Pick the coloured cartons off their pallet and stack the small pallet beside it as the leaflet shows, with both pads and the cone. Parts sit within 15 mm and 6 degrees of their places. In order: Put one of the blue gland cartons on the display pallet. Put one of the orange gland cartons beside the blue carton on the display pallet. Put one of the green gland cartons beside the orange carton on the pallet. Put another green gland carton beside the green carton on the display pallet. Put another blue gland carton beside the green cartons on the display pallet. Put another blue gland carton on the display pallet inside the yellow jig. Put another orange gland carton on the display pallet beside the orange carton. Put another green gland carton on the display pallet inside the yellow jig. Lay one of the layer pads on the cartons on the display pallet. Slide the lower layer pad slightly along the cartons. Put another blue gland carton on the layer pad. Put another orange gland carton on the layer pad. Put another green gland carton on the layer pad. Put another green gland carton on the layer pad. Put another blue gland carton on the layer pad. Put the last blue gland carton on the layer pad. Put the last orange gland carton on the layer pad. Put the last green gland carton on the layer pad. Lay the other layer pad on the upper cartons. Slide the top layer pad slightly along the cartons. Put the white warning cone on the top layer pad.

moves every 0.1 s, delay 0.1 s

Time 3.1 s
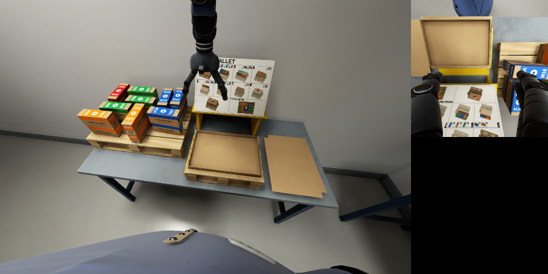C550 R495593386500600500402500521152t500408677i515590678m485590678e586477332

R499499499
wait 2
Re499500503
R498500499e499499505
Re500498505
Re500498505
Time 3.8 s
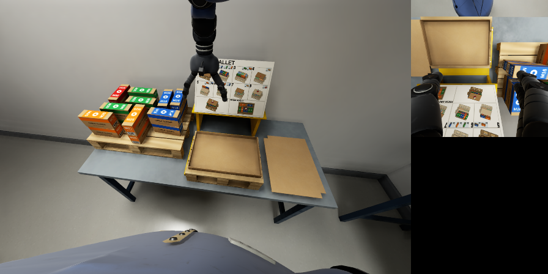C550 R495596386500600500402500521152t500408677i515590678m485590678e586478333

Re500497506
Re500496507
Re500495507
Re500494508
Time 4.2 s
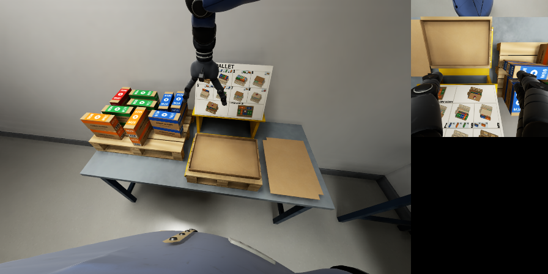C550 R495601386500600499402500521152t500408677i515590678m485590678e586482334

Re500494508
Re500494508
Re500494508
Re500493508
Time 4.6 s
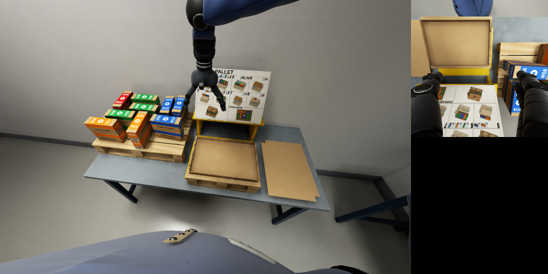C550 R495611386500600499402500521152t500408677i515590678m485590678e585487338

Re500494508
Re500495508
Re500494508
Re499493508
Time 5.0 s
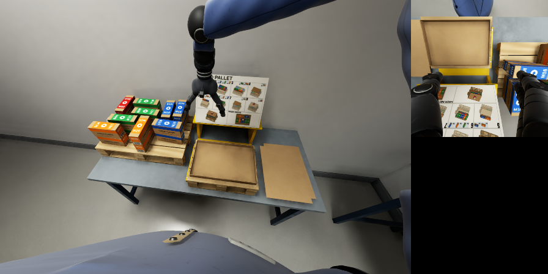C550 R495619386500600499402500521152t500408677i515590678m485590678e585492340

Re499493508
Re499493507
Re499494507
Re499495507
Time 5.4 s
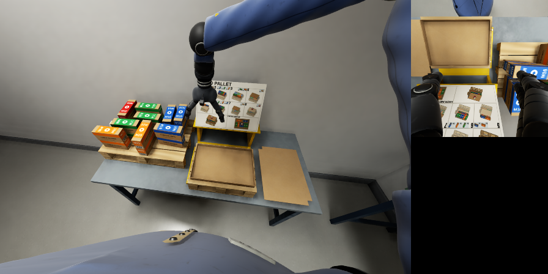C550 R495630386500600499402500521152t500408677i515590678m485590678e584498344

Re499494507
Re498494507
Re498495506
Re499496505
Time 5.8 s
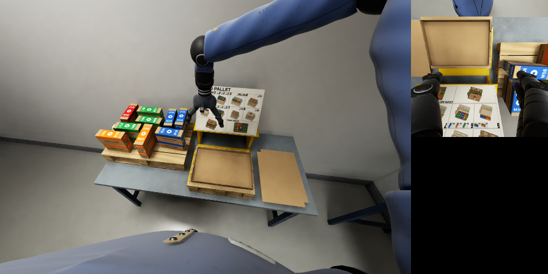C550 R495638386500600499402500521152t500408677i515590678m485590678e584503346

R499498499e499497504
Re499498504
hold
Re499499502
